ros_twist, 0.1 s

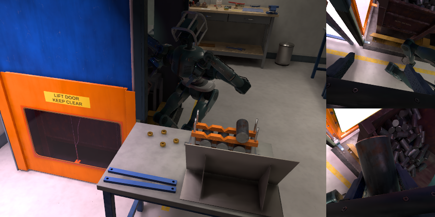R 378 -115 882, 26 -43 -86, -1 -90 44, 61. L 332 218 905, 23 -47 -85, -90 -44 0, 110. Base. Camera 1721 1124 1621, -68 -55 -49, -64 77 3

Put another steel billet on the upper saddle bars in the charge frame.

right_twist: {linear: {x: -0.001, y: 0.012, z: 0.005}, angular: {x: 0.00, y: 0.00, z: 0.00}}
right_gripper: {position: 0.052}
left_twist: {linear: {x: 0.000, y: 0.000, z: 0.000}, angular: {x: 0.00, y: 0.00, z: 0.00}}
left_gripper: {position: 0.110}
cmd_vel: {linear: {x: 0.000, y: 0.000}, angular: {z: 0.00}}
